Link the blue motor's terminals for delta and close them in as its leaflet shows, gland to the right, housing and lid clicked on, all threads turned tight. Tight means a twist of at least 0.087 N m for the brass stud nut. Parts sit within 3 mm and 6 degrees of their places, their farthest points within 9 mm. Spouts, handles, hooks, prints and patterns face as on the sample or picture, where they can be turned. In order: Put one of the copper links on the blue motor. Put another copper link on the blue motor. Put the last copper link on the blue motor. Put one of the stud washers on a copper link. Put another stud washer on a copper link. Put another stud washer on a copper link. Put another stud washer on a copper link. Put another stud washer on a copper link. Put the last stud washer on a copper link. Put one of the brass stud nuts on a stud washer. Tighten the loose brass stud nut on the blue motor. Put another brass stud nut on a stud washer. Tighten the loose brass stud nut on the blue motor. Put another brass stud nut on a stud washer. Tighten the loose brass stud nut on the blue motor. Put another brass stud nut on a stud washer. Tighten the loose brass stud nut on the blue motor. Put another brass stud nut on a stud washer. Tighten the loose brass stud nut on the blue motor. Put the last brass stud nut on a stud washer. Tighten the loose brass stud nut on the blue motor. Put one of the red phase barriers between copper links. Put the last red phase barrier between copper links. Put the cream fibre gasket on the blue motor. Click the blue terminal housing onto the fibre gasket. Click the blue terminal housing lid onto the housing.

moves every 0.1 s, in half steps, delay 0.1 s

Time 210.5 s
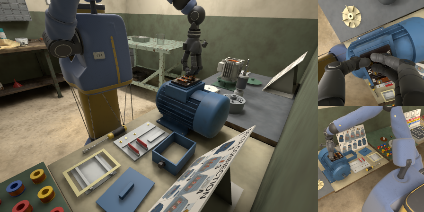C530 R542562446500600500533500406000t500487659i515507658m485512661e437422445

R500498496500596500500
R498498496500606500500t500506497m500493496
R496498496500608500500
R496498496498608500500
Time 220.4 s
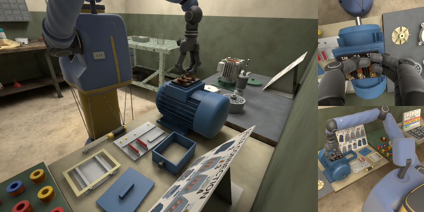C530 R539561447500600500587500550000t500487659i515506658m485512661e443459397

R506500506500590500500e510514498
R504500504500570500500e500484512
R504500504500548500500t500503499m500496498e494470520
R502498502500526500500t500500501m500499500e494474518
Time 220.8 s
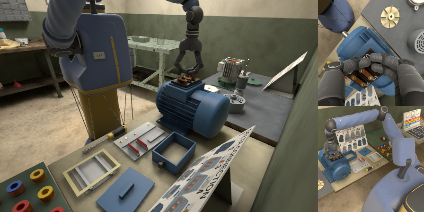C530 R540562448500600500599500489000t500487659i515506658m485512661e444459398

R500496502500498500500t500498500i500502500m500501500
R498494502500468500500t500497500i500503500m500503500
R496494502500442500500t500495500i500505500m500505500e492478512
R494494502500418500500t500497500i500506501m500503500
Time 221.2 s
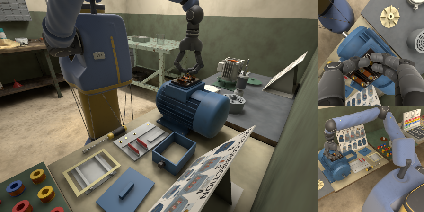C530 R540561448500600500600500508004t500485659i515508658m485515661e442454401

R492496504500404500500i500506501m500501499e488468518
R494498502500400500500t500500499i500504502e486470518
R496496498500400500500m500499499
R496498496500398500500i500501501e488470520
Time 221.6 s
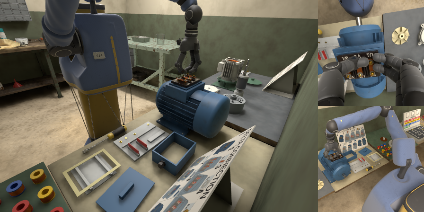C530 R538561447500600499569501572009t500483659i515514660m485515660e440447405

R496498496502398500500
R498498496502396500500i500501500e488468526
R500498496500396500500
R500496496500396498500
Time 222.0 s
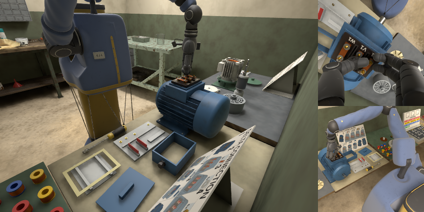C530 R538561446500600500509500600009t500483658i515515660m485515660e437442409

R502496496500396498500e492470532
R502496494500396500500
R504498498500396500500
R506498498500396500500e499474542
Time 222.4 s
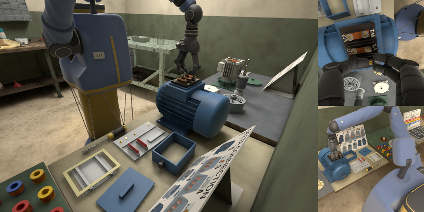C530 R538561445500600500437500577009t500483658i515515660m485515660e436434417

R506498498500396500500
R506496500500396500500e501474548
R506498502500392498500
R506498502502392498500e503476550
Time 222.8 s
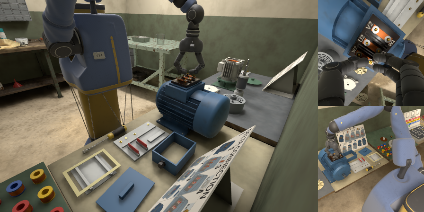C530 R540561444500600499400500510009t500483658i515515660m485515660e435428427

R506498504502392500500
R508496504500392500500
R506498506500392498500
R504498508500392498500
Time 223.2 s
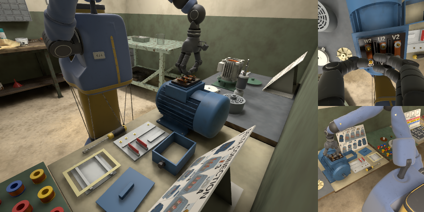C530 R541561444500600500431500427009t500483658i515515660m485515660e436422442

R502498508500390500500e509486560
R502498510500398500500e509490558
R502498510500408500500e506498520
R500500508502416500500e504506492
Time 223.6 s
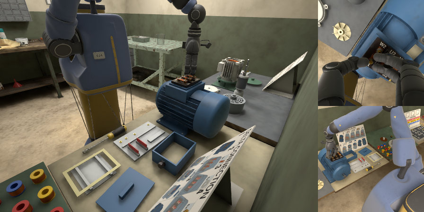C530 R542561446500600499501499400009t500483658i515515660m485515660e437419453

R498500504502430500500e502508478
R498502504500444500500t500504500i500496500m500496500e504510474
R498500504t500505500i500495500m500495500e504510472
Rm500495500e504510474
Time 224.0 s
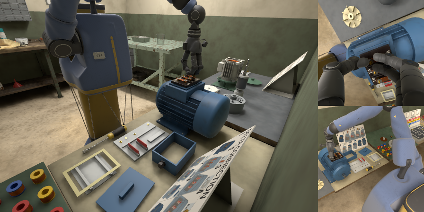C530 R542561447500600500540500408004t500486658i515512660m485513660e437421448

R500498502500504500500t500504500i500495500m500495500
R500498502t500499500i500500499m500499499
Rt500502498i500499499m500497498
Rt500504497i500499499m500496497
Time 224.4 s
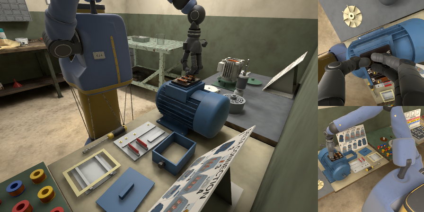C530 R542561446500600500539500408002t500487659i515510659m485512661e437421446

Rt500505497i500497499m500495497
hold
R500500502t500505497i500497499m500494497
Rm500493497
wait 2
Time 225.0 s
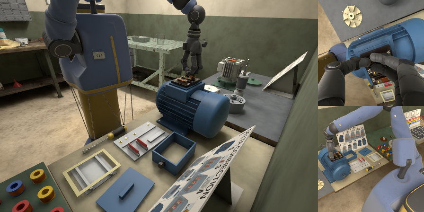C530 R542561447500600500539500408000t500487659i515506658m485512661e437421446

R502500502500522500500t500511493i500496497m500489494e505518460
R502502500500548500500t500518488i500490494m500483490e505534420
R502502496500574500500t500521485i500487492m500479487e507542410
R500502496500590500500i500490494
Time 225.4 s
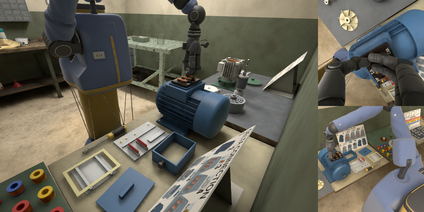C530 R542561446500600500508500400000t500488658i515501655m485513661e437426434

R498502494500602500500t500522484i500491494m500477486
R496502494498606500500m500476486
R494502496498608500500t500522484
R494502496500608500500i500491494
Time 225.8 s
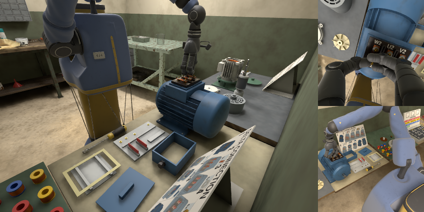C530 R542561445500600500445500417000t500489659i515500655m485513661e437431425

R492502498500606500500
R490502500500606502500e507536458
R490504502500604502500e505534462
R490502504498602500500
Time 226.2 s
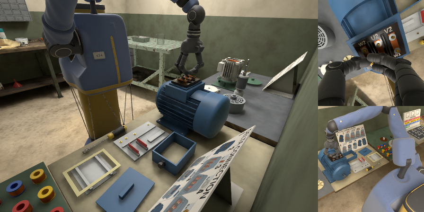C530 R541561444500600500401500490000t500489659i515500656m485513662e438440413

R490504506498602500500
R490504508500602500500t500522484i500491494m500475485
R490504510500602502500e509538466
R492504512500602502500e512534474
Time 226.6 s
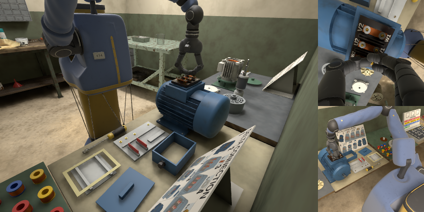C530 R539561444501600500415501553000t500489659i515500656m485513662e438445406

R494504512500600502500e512534476
R494504514500592500500e510522486
R496504514498584500500e510518490
R498504512498570502500e510516494
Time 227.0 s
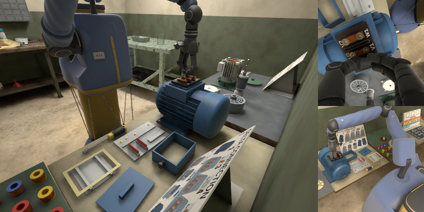C530 R538561445501600500477501597000t500488659i515499656m485513662e439451401

R498504512500554502500e504498508
R500504512500546500500e502492510
R500504510500544500500e506506500
R500504510500544502500
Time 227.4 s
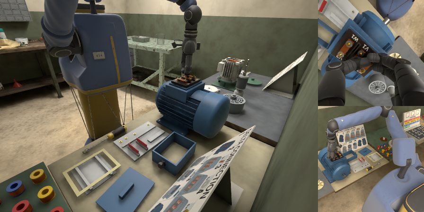C530 R538561446501600500511500599000t500488659i515499656m485513662e439450402

R502504510500544502500
R502504510500544500500e508506500
R502504510500544500500e506502502
R502504510500544500500e508506502
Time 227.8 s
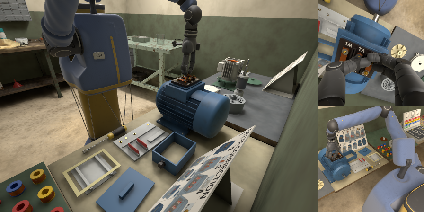C530 R538561446500600500542500591000t500488659i515499656m485513662e440452401

R504504510500544500500e504494512
R504504510500544500500e504494512
R504504510500544502500t500523484i500491493m500475484e510508502
R504504510500546502500e512518494
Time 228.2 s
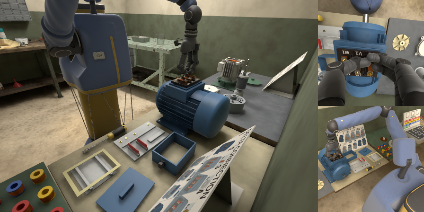C530 R538561447500600500569500572000t500488659i515499656m485513662e440450403

R504504508500544500500e512518492
R504504508498544500500e506502504
R506504508500546500500e504492512
R500498504500500500500e502504498
